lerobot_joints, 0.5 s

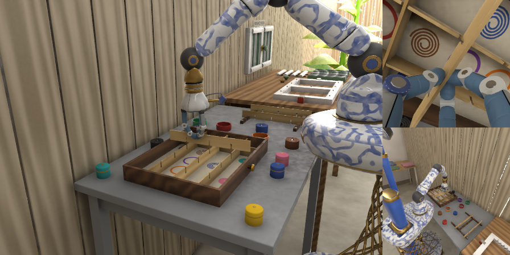R joints 5 47 17 89 -17 50 -54, 566 63 86, -5 -1 -100, 28 96 -3, 0, tips 0 -10 146, 6 5 145, -5 5 146. Torso joints 569. Base. Camera 343 1056 458, 22 -92 -32, -97 -23 -2
{"j1.pos": 4.6, "j2.pos": 46.9, "j3.pos": 17.4, "j4.pos": 88.9, "j5.pos": -17.2, "j6.pos": 49.8, "j7.pos": -54.3, "grip.pos": 0, "thumb_x.pos": 0.0, "thumb_y.pos": -9.5, "thumb_z.pos": 146.1, "index_x.pos": 5.8, "index_y.pos": 4.5, "index_z.pos": 144.8, "middle_x.pos": -4.5, "middle_y.pos": 4.5, "middle_z.pos": 145.6, "t1.pos": 568.7, "forward.pos": 0.0, "left.pos": 0.0, "turn_left.pos": 0.0}

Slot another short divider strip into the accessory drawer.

{"j1.pos": 3.9, "j2.pos": 48.0, "j3.pos": 16.7, "j4.pos": 88.7, "j5.pos": -17.9, "j6.pos": 48.8, "j7.pos": -53.6, "grip.pos": 15, "thumb_x.pos": 0.0, "thumb_y.pos": 13.1, "thumb_z.pos": 131.8, "index_x.pos": -17.7, "index_y.pos": -10.3, "index_z.pos": 125.3, "middle_x.pos": 19.8, "middle_y.pos": -11.4, "middle_z.pos": 124.2, "t1.pos": 568.7, "forward.pos": 0.0, "left.pos": 0.1, "turn_left.pos": 0.0}
